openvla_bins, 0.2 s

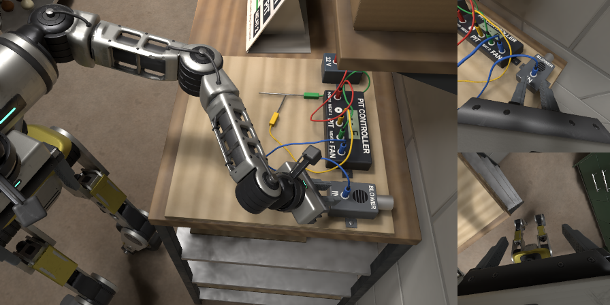R -253 87 524, 4 55 83, -45 75 -47, 110. L 203 83 787, 74 9 67, 38 76 -53, 26. Base. Camera 1667, -4 -55 -83

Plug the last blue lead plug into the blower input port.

128 128 128 128 128 128 255 102 123 101 128 128 128 93 128 128 128
